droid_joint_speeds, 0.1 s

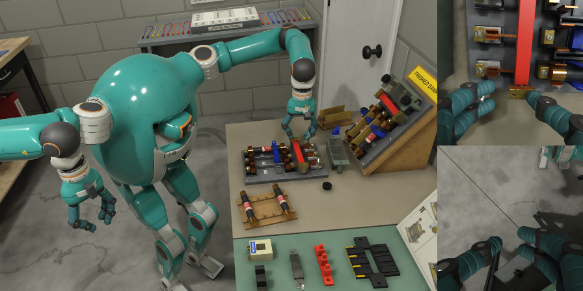R joints 105 121 -65 126 116 -95 -60, 329 -407 173, 0 0 -100, -5 100 0, 17, tips 0 -17 145, 12 16 146, -12 16 147. L joints 93 83 -61 115 99 -91 97, 451 271 68, -2 -2 -100, -74 -68 3, 35, tips 0 27 146, 12 -25 147, -12 -25 147. Torso joints 409. Base. Camera 964 -596 772, -59 56 -59, 74 66 -11

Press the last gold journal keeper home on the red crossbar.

[0.00, 0.00, 0.00, 0.00, 0.00, 0.00, 0.00, 0.87, 0.000, 0.000, 0.000, 0.000, 0.000, 0.000, 0.000, 0.000, 0.000, 0.01, 0.00, 0.00, 0.00, 0.01, -0.01, 0.00, 0.84, 0.000, 0.000, 0.000, 0.000, 0.000, 0.000, 0.000, 0.000, 0.000, 0.000, 0.000, 0.000, 0.00]
